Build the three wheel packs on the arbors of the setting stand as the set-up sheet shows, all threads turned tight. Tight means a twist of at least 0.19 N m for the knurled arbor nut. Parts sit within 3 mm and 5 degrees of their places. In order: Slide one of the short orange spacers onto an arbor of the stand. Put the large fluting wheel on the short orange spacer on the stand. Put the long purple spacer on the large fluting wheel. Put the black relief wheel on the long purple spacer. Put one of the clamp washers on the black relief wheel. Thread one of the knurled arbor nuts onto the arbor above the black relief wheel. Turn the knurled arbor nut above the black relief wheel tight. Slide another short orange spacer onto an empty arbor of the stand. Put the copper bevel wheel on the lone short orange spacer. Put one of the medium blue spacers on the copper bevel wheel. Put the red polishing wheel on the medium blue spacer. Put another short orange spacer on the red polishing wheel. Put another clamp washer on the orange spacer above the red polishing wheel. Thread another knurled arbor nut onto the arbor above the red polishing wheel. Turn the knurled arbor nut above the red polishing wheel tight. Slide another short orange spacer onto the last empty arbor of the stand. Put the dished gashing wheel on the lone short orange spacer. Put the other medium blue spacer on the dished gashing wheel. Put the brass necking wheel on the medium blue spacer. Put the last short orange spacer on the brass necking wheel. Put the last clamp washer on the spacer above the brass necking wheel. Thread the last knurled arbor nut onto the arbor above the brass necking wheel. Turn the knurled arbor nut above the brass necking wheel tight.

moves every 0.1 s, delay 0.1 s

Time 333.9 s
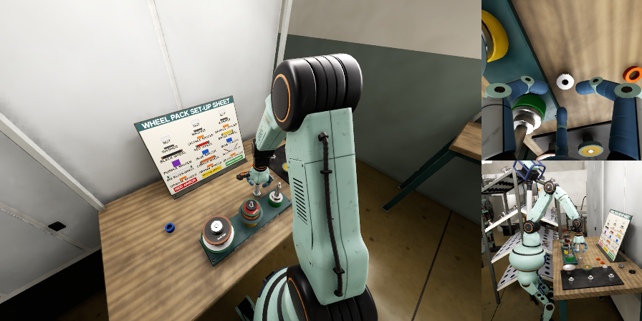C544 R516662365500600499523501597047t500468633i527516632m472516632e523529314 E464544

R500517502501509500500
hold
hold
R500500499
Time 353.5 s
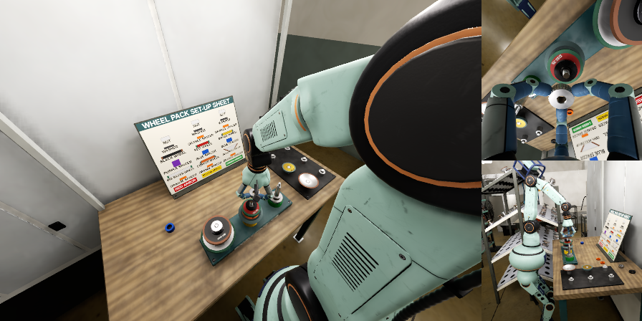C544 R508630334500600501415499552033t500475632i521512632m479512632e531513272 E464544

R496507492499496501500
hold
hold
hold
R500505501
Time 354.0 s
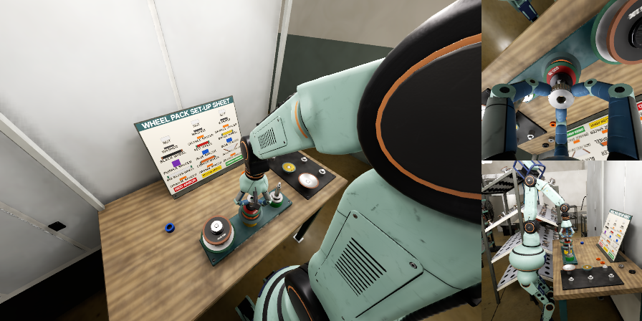C544 R507632331499600500412499547033t500474633i521512632m479511632e531513270 E464544

R500509500
R500510500
R500508500
R500507500
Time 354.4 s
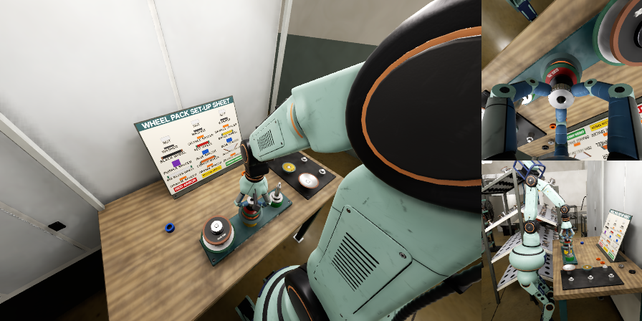C544 R507636331499600500412499547033t500474633i521512632m479511632e530513273 E464544

R500507500
R500505500
Ri496496498
hold
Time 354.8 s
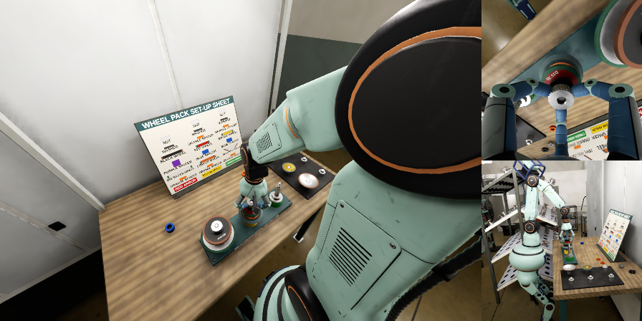C544 R507638331499600500412499548033t500475631i521512631m479511631e530513275 E464544

hold
R500502500500522500500t500509497i490492495m510494495
R500502500500545500500t500515492i482488488m518490488
R500503500499552501500t500518490i478487484m521487484
R500502500499552501500i478487484
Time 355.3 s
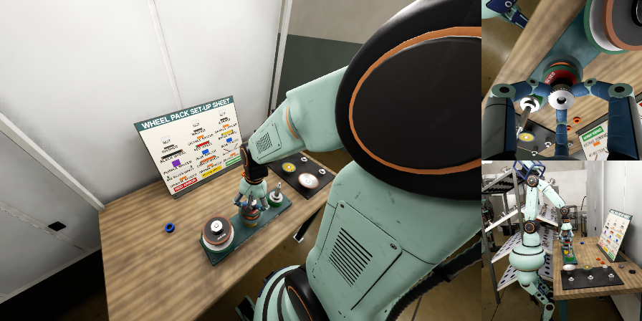C544 R507638331500600500432499574032t500475631i521511631m480511631e529513275 E464544

R500502500500554500500
R500502500500554500500
R500502500500554501500
R500502500499554501500
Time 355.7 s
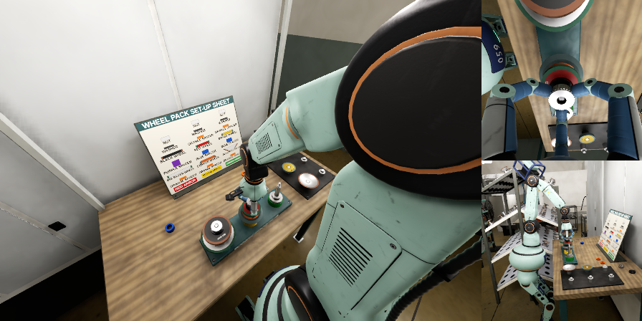C544 R507638331500600500505500600032t500475631i521511631m480511631e529513275 E464544

R499502500499553501500
R499502500500553500500
R499502500500553500500
R499502501500554501500
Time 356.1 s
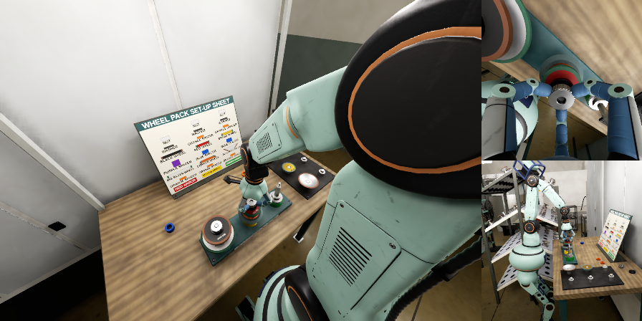C544 R507638331499600500576500566032t500475632i521511631m480511631e529513275 E464544

R499502501500554501500
R499502501499554500500
R499502501499553500500
R499502501500554501500
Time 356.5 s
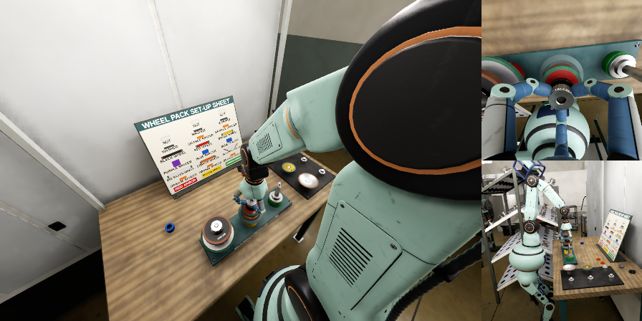C544 R507638331499600500600501490032t500475632i521512631m479511631e529513275 E464544

R499502501500554501500
R499502501499550500500
R499502501499531500500
R500502501500511500500
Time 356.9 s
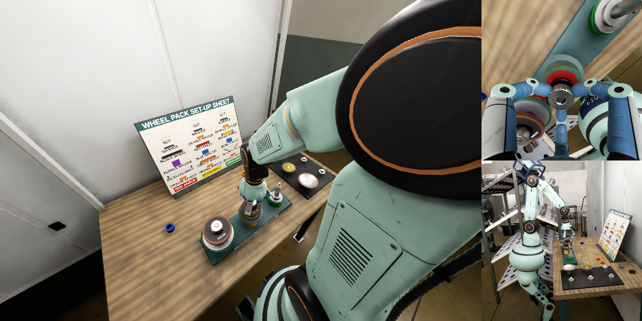C544 R507638331500600500564501423032t500475632i521512631m480511631e529513275 E464544

hold
hold
R500503501t500514492i483489489m517489489
R500503501500498500500t500505498i494496497m506496497
R500503501500496500500t500499500i501500500m499500500
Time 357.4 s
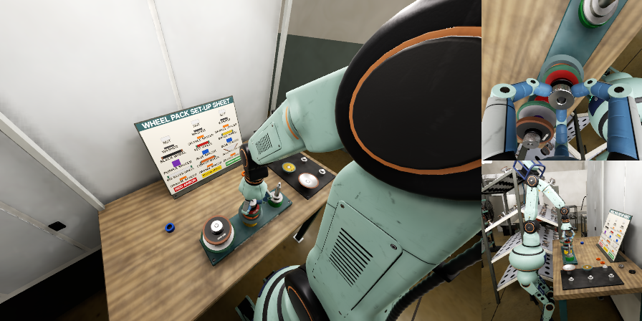C544 R507638331500600500556501417032t500475632i521512631m479511631e530513275 E464544

R500503501500492500500t500497500i503501500m498502500
R500502501500475500500t500495500i504501500m497502500
R500501501500456500500
R500500500500448500500t500498500i501501500m499501500
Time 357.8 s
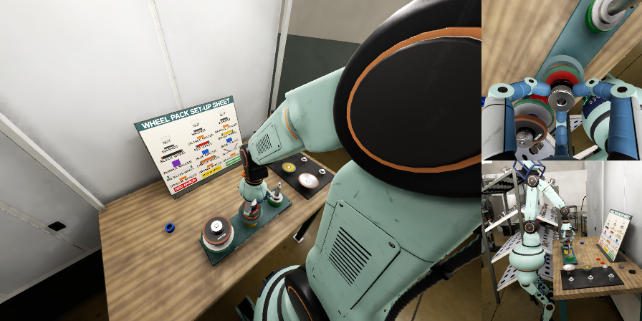C544 R507639331500600500571501430038t500472632i523513631m477512631e529513275 E464544

R500499500501445500500
R500499500501445500500i500501501m499501501
R500500500501446499500i501501501
R500500500500447499500t500500501m499501501
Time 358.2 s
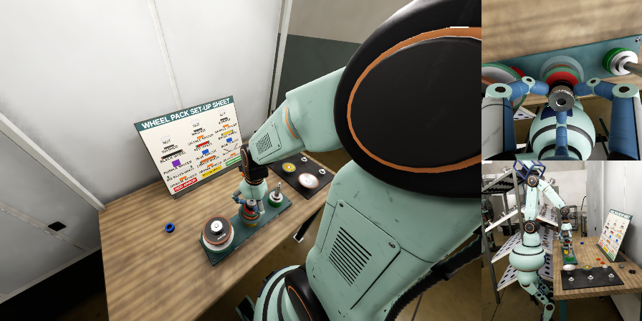C544 R507638331499600500600501504041t500470632i524514631m476513631e529513275 E464544

R500500500500446500500i501500501
R500500500500445500500
R500500500501446500500
R500499500501446500500
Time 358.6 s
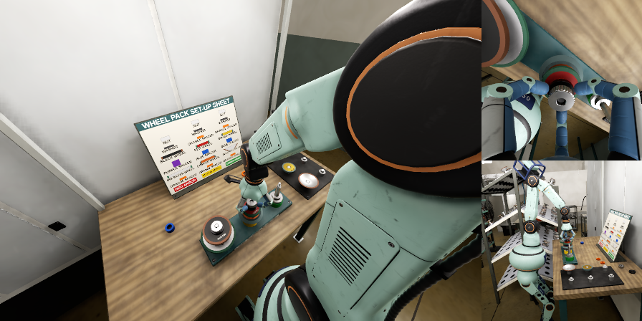C544 R507639331499600500565500576043t500470633i526515632m475514632e529513275 E464544

R500499500501446499500
R500500500500446499500
R500500500500445499500
R500500500501445500500
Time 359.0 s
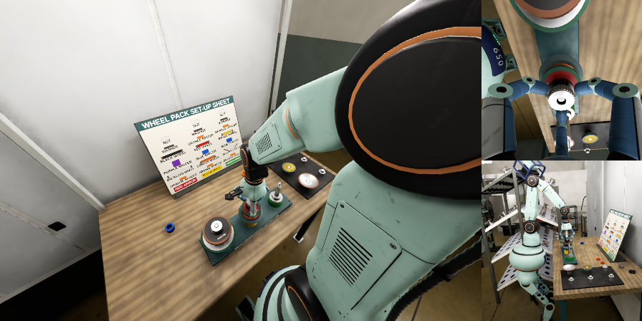C544 R507638331499600500489500599043t500470633i526515633m475514632e529513275 E464544

R500500500501446500500
R500500500500446499500
R500500500500446499500
R500500500501446500500
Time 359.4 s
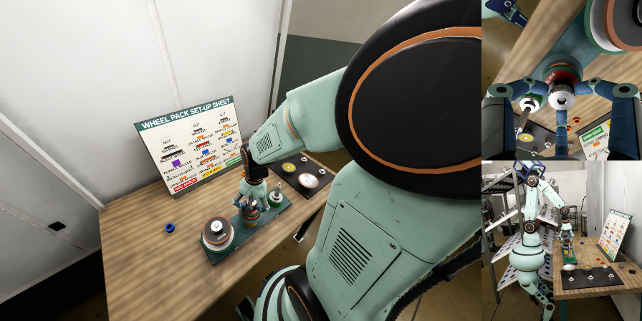C544 R507638331499600500419499558043t500470633i526515633m475514632e529513275 E464544

R500499500501447500500
R500499500501447499500
R500500500501446499500
R500500500500446499500
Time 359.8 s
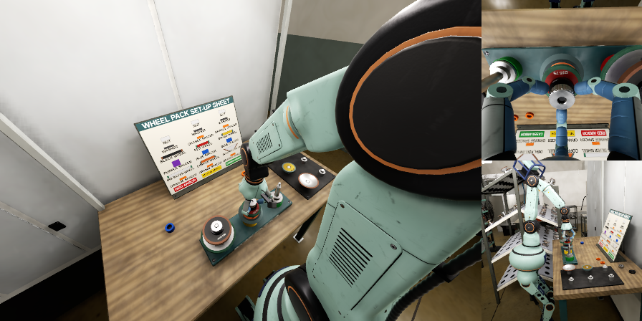C544 R507638331499600500402499480043t500470633i526515633m475514632e530513274 E464544

R500500500500446499500
R500500500501446500500
R500499500501446500500
R500499500501446499500
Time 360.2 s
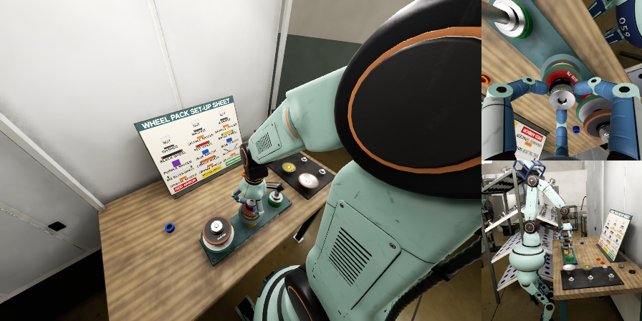C544 R507638331499600500449500414043t500470633i526515633m475514632e530513274 E464544

R500500500501450499500
R500500500500470500500
R500500500500490500500
hold
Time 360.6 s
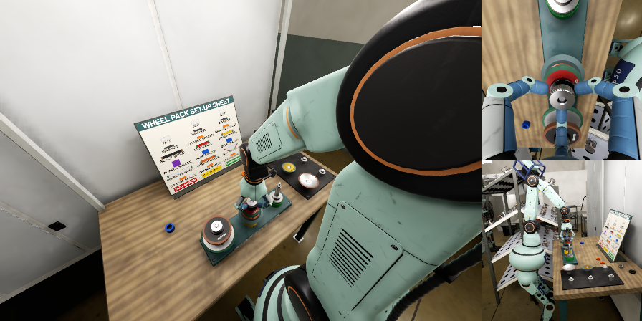C544 R507638331499600500513500401043t500470633i526515633m475514632e530513274 E464544

R500500500500500500500
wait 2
Rt500506500i496498500m504498500
hold
Rt500505500i496498500m504498500
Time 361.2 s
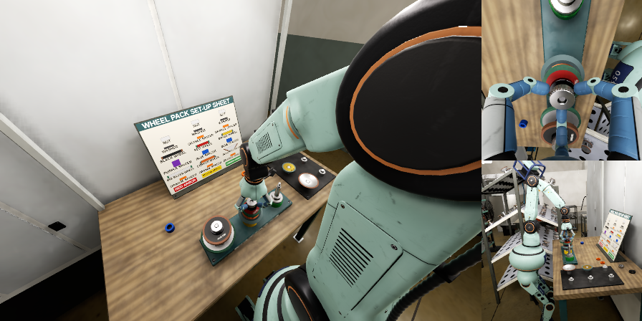C544 R507638331499600500515500401038t500473633i524514633m476513632e530513274 E464544

Rt500503500i496498500m500501500
Rt500505497i491495495m509495495
Rt500512492i482490488m518489488
R500500500500504500500t500513491i481489486m520488486
R500500500500523500500t500511493i484491489m517490489
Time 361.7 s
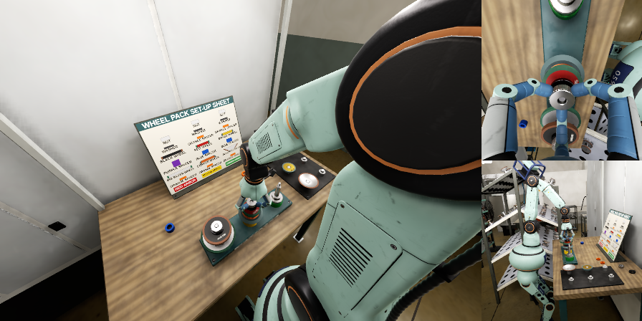C544 R507638331499600500514500401032t500477632i521512632m479512632e530513274 E464544

R500499500499544501500i483491489
R500499500499553501500t500512492i482490487m518489487
R500500500499554500500t500514491i479489485m520488485
R500499500499554500500t500516490i477488483m522486483
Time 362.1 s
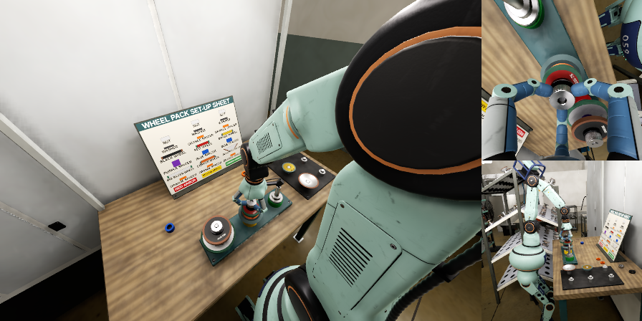C544 R507638331499600500451500413032t500477632i521512632m479513632e530513274 E464544

R500499500500555501500i477488482
R499499500500555501500
R499499500499555501500
R499500500499554501500
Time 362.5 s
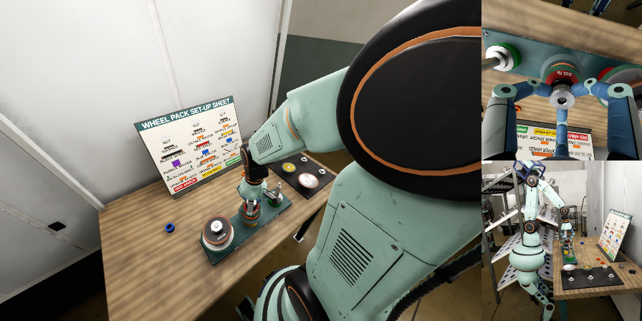C544 R507638331499600501403500477032t500477632i521511632m479512632e530513274 E464544

R499500501499555501500
R499499501499554501500
R499499501499555501500
R499500501499555501500
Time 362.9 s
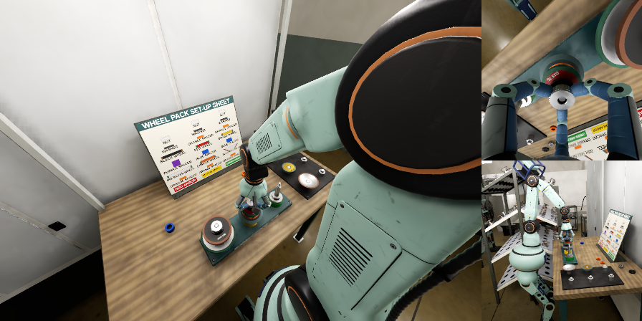C544 R507638331500600500418500557032t500476632i521511632m480512632e529513275 E464544

R499500501500554501500
R499499501500554501500
R499499501500555501500
R500500501500555501500
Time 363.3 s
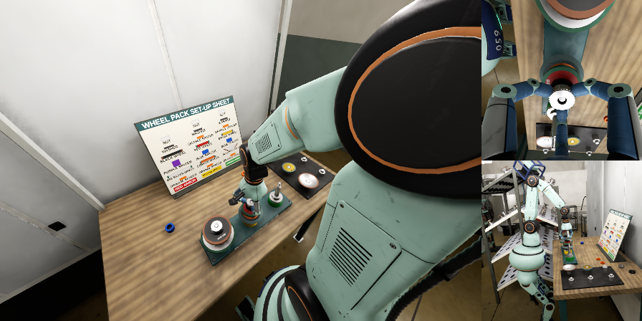C544 R507638331500600500486500599032t500476632i521511632m479512632e529513275 E464544

R500500501500555501500
R500500501500554501500
R500500501500555501500
R500500501500554501500
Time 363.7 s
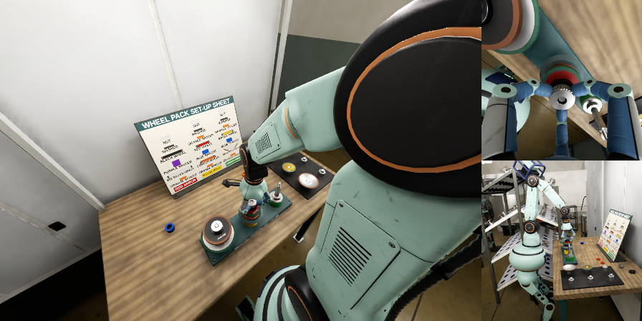C544 R507638331500600500565500576032t500476632i521511632m479512632e529513275 E464544

R500500501500554501500i476489482m522485483
R500500501500554501500
R500500501500555500500
R500500501500555500500
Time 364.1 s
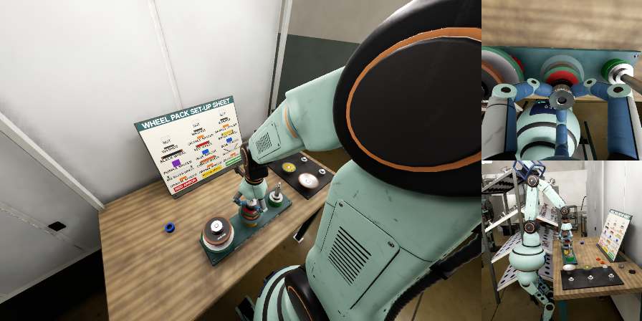C544 R507638331499600500600501503032t500476632i521511632m479512632e529513275 E464544

R500500501500554500500
R500500500500554500500
R500500500500551500500
R500500500500532500500
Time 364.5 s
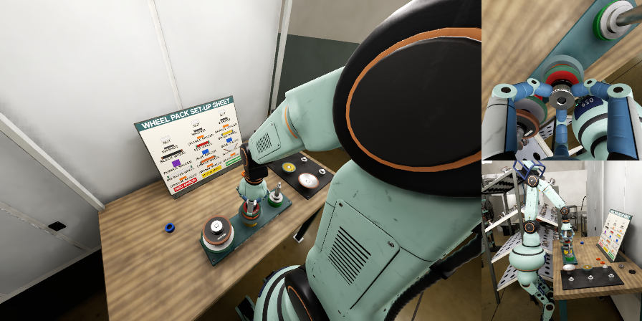C544 R507638331499600500571500429032t500476632i521512632m479512632e529513275 E464544

R500499500500511500500
hold
hold
hold
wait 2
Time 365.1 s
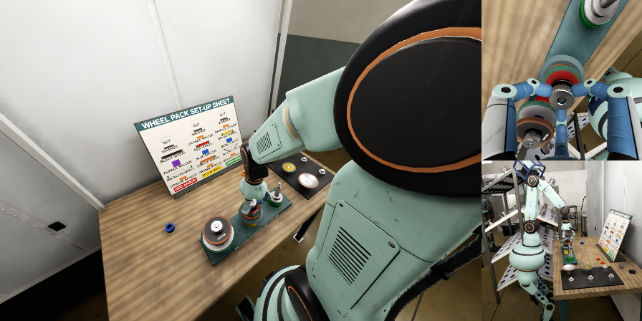C544 R507638331499600500556500417032t500476632i521512632m479512632e529513275 E464544

hold
R500499500501499500500t500509495i487493492m513492492
R500499500501498500500t500501500i499500500m501500500
R500499500500497500500t500498500i502501500m499501500
R500499500500492500500t500496500i503502500m497502500
R500500500500475499500t500496500i503502500m497502500
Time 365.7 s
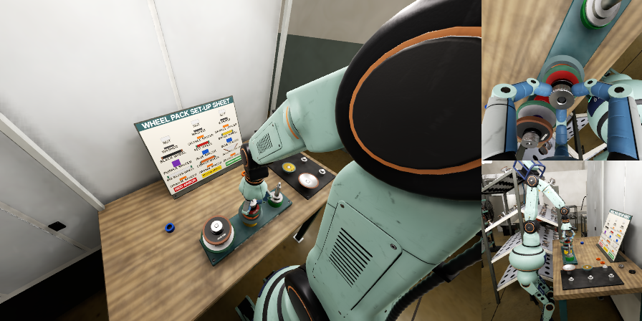C544 R507638331499600500558501419035t500475633i522513633m477512633e530513274 E464544

R500500500500456499500t500497500
R500500500500448500500i502501500
R500500500501446500500t500499500
R500500500501446500500
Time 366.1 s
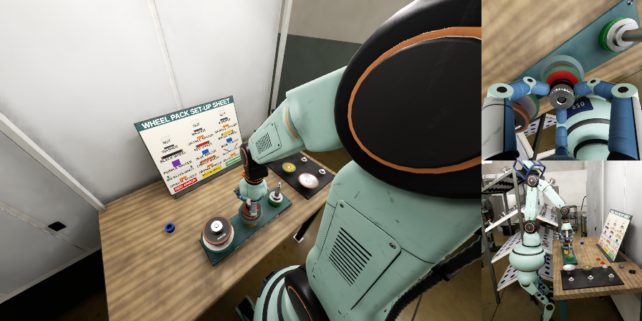C544 R507638331499600500593500463042t500471633i525515633m475514633e530513275 E464544

R500500500501446500500m500501500
R500500500501446499500
R500500500500446499500
R500500500500446500500
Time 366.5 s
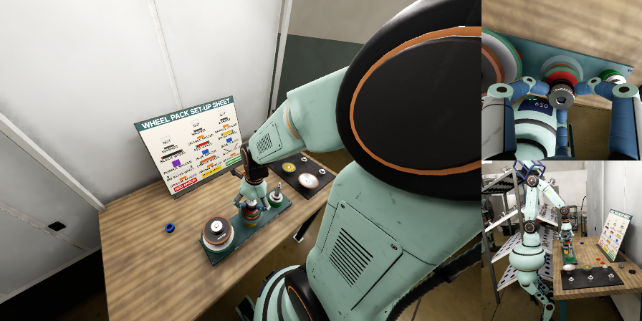C544 R507638331499600501590500543043t500471633i525515633m475515633e530513274 E464544

R500500500500446500500
R500500500501446499500
R500500500501446499500
R500500500500446500500
